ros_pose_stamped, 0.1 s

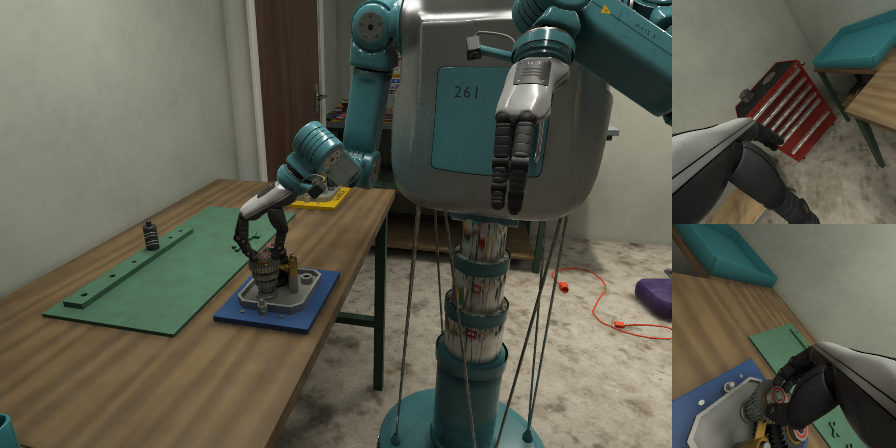R 355 -351 108, 1 -2 -100, 39 -92 2, 24, tips 15 26 124, 24 64 126, 7 66 125. L 468 66 316, 0 0 -100, -100 0 0, 96, tips 15 12 123, 21 -106 124, 4 -106 125. Base. Camera 1014 95 471, -85 -38 -37, -40 91 -2
right_pose: {position: {x: 0.3552, y: -0.3514, z: 0.1081}, orientation: {x: 0.979, y: 0.202, z: 0.001, w: 0.008}}
right_gripper: {position: 0.0241}
right_thumb: {thumb_x: 0.0146, thumb_y: 0.0256, thumb_z: 0.1244}
right_index: {index_x: 0.0244, index_y: 0.0636, index_z: 0.1259}
right_middle: {middle_x: 0.0066, middle_y: 0.0658, middle_z: 0.1252}
left_pose: {position: {x: 0.4682, y: 0.0661, z: 0.3156}, orientation: {x: -0.707, y: 0.707, z: 0.000, w: 0.000}}
left_gripper: {position: 0.0960}
left_thumb: {thumb_x: 0.0152, thumb_y: 0.0120, thumb_z: 0.1231}
left_index: {index_x: 0.0212, index_y: -0.1057, index_z: 0.1242}
left_middle: {middle_x: 0.0041, middle_y: -0.1062, middle_z: 0.1253}
base: {forward: 0.0000, left: 0.0000, turn_left: 0.000}

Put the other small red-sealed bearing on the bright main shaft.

right_pose: {position: {x: 0.3543, y: -0.3518, z: 0.1141}, orientation: {x: 0.979, y: 0.202, z: 0.001, w: 0.008}}
right_gripper: {position: 0.0294}
right_thumb: {thumb_x: 0.0146, thumb_y: 0.0225, thumb_z: 0.1244}
right_index: {index_x: 0.0247, index_y: 0.0658, index_z: 0.1260}
right_middle: {middle_x: 0.0066, middle_y: 0.0680, middle_z: 0.1252}
left_pose: {position: {x: 0.4682, y: 0.0660, z: 0.3157}, orientation: {x: -0.707, y: 0.707, z: 0.000, w: 0.000}}
